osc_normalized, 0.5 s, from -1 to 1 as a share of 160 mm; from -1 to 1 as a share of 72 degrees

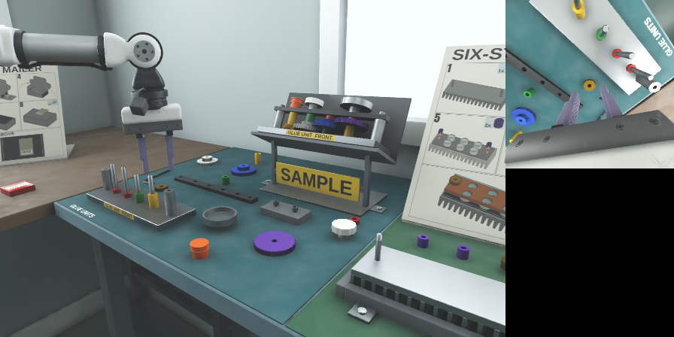R 687 94 55, 0 0 -100, -70 71 0, 39. Base. Camera 166 -443 269, 82 49 -30, 50 -87 -4

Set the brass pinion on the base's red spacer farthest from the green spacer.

[0.008, 0.000, -0.076, 0.000, 0.000, 0.000, 0.29, 0.000, 0.000, 0.000]
